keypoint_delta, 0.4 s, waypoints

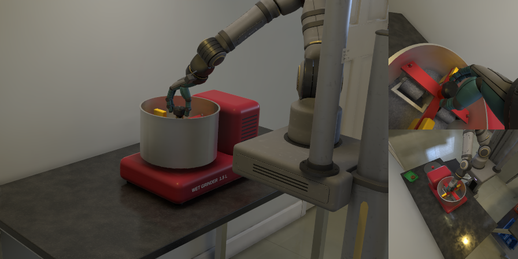R -25 500 1596, 1 100 0, -73 1 69, 45, tips 13 10 104, 20 68 105, 6 68 105. Base. Camera 731, 1 33 94, 100 -4 0

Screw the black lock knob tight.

R501499503517500525477499470t500500500i500499500m500500500 B500500500
